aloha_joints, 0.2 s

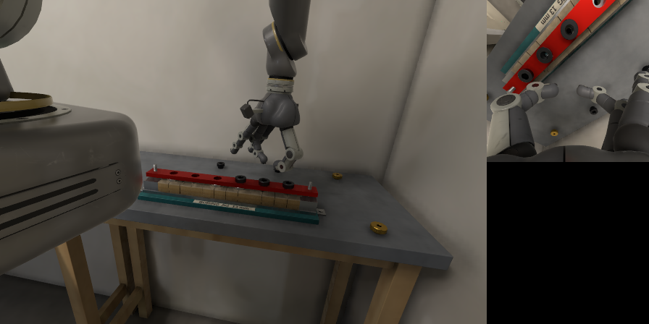R joints 46 34 39 119 -44 43 -59, 514 -95 80, 2 3 -100, 46 89 3, 30, tips 0 -28 158, 30 119 162, 0 25 160, -30 115 165. Torso joints 816. Base. Camera 15 -262 268, 85 41 -33, 45 -89 5
[0.807, 0.595, 0.683, 2.084, -0.763, 0.749, -1.034, 0.20, 0.000, -0.028, 0.158, 0.030, 0.119, 0.162, 0.000, 0.025, 0.160, -0.030, 0.115, 0.165, 0.816, 0.000, 0.000, 0.000]

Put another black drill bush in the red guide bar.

[0.739, 0.725, 0.695, 1.908, -0.851, 0.858, -1.274, 0.20, 0.000, -0.028, 0.158, 0.030, 0.124, 0.158, 0.000, 0.025, 0.160, -0.030, 0.124, 0.158, 0.816, 0.000, 0.000, 0.000]
